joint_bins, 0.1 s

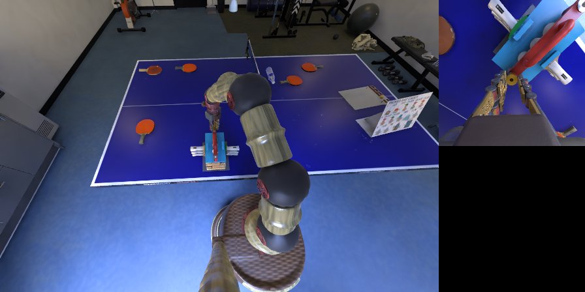R joints -18 28 31 77 0 45 152, 645 196 231, 0 0 -100, -72 70 0, 25. Torso joints 324. Base. Head -3 60. Camera 46 191 1038, 49 -3 -87, -5 -100 0

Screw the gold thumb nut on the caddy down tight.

128 128 128 128 128 128 128 69 128 128 128 128 128 128
